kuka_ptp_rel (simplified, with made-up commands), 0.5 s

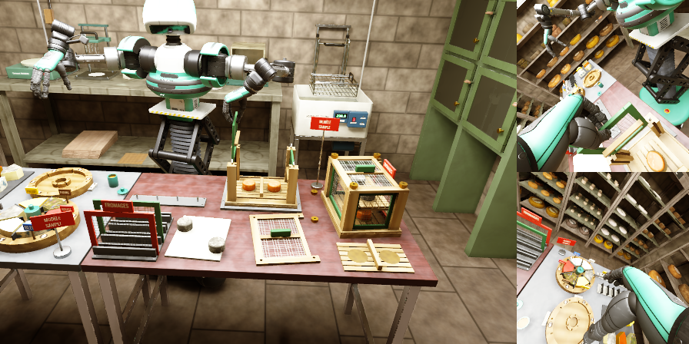R joints 90 52 -60 106 -113 93 -133, 520 -204 411, 0 0 -100, 100 -1 0, 96, tips 15 -12 123, 21 106 124, 4 106 125, -13 107 122, -28 104 102. L joints 100 96 -86 100 130 -94 -75, 340 410 327, -1 -3 -100, -10 99 -3, 3, tips 15 -37 125, 21 -56 126, 4 -55 126, -13 -51 122, -28 -51 109. Torso joints 326. Base. Camera 1508 832 766, -85 -24 -47, -28 96 3

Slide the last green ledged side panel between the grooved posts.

L: PTP_REL {A1 -6.17, A2 1.75, A3 -5.37, A4 2.14, A5 -0.64, A6 9.74, A7 -7.43}
L: GRIP(0.0)
L: SET_thumb({thumb_x -1.2, thumb_y 0.4, thumb_z 0.1})
L: SET_middle({middle_x 0.8, middle_y 0.9, middle_z -1.2})
L: SET_ring({ring_x 0.7, ring_y 1.3, ring_z -1.2})
